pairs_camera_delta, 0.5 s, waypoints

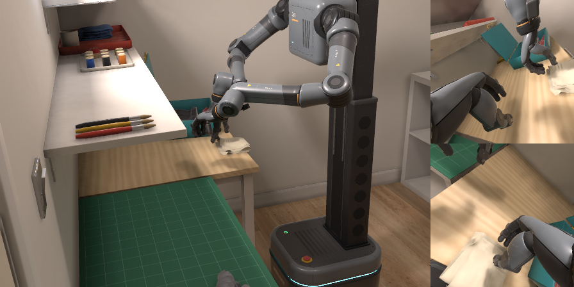R 24 -45 2027, 43 79 43, -88 47 1, 29, tips 16 24 123, 26 70 124, 6 70 124, -15 70 121. L -29 -29 1828, -12 83 54, 70 46 -54, 40, tips 17 -18 123, 26 -75 125, 6 -75 125, -15 -76 121. Base. Camera 1581, -6 -92 -38

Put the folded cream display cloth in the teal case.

R: position x=+1 y=-4 z=-1 rotation rx=-0.9 ry=-1.3 rz=+1.9 grip=+5 thumb thumb_x=+0 thumb_y=-3 thumb_z=+0 index index_x=+0 index_y=+2 index_z=+0 middle middle_x=+0 middle_y=+2 middle_z=+0 ring ring_x=+0 ring_y=+2 ring_z=+0 | L: thumb thumb_x=+0 thumb_y=+0 thumb_z=+0 index index_x=+0 index_y=+0 index_z=+0 middle middle_x=+0 middle_y=+0 middle_z=+0 ring ring_x=+0 ring_y=+0 ring_z=+0 | base forward=+0 left=+0 turn_left=+0.0
